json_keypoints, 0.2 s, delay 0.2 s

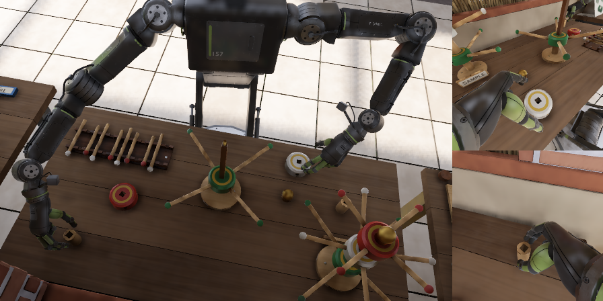R 587 -475 57, 12 51 -86, 98 -21 1, 48, tips 15 16 125, 24 79 126, 6 78 126, -10 40 66, -22 39 59. L 298 291 89, -25 -45 -86, -88 47 1, 96, tips 15 12 123, 24 -106 124, 7 -106 125, -10 -40 66, -21 -39 60. Base. Camera 893 -44 1073, -52 3 -85, -2 100 5
{"right": {"points": [573.1, -535.2, 159.7, 553.8, -467.4, 56.9, 619.9, -481.7, 57.3], "thumb": [15.4, 15.7, 124.7], "index": [24.0, 78.6, 125.7], "middle": [6.5, 78.1, 125.8], "ring": [-9.8, 40.2, 65.8], "little": [-21.6, 38.8, 59.5]}, "left": {"points": [327.5, 344.4, 192.4, 246.6, 317.7, 90.0, 349.1, 263.4, 88.8], "thumb": [15.0, 12.1, 123.0], "index": [23.6, -105.6, 124.4], "middle": [6.6, -106.3, 125.2], "ring": [-9.9, -40.4, 66.2], "little": [-21.3, -39.3, 59.6]}, "base": [0.0, 0.0, 0.000]}

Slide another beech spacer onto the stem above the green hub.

{"right": {"points": [574.5, -532.1, 149.6, 562.2, -465.8, 46.8, 614.8, -477.2, 47.2], "thumb": [15.4, 20.9, 124.7], "index": [24.0, 69.9, 125.7], "middle": [6.5, 69.1, 125.8], "ring": [-9.8, 40.2, 65.3], "little": [-20.5, 38.9, 59.5]}, "left": {"points": [327.4, 344.3, 192.5, 246.5, 317.6, 90.0, 349.0, 263.3, 88.8], "thumb": [15.1, 12.1, 122.7], "index": [23.5, -105.3, 124.3], "middle": [6.6, -106.1, 124.8], "ring": [-10.0, -40.7, 66.3], "little": [-21.0, -39.3, 58.9]}}
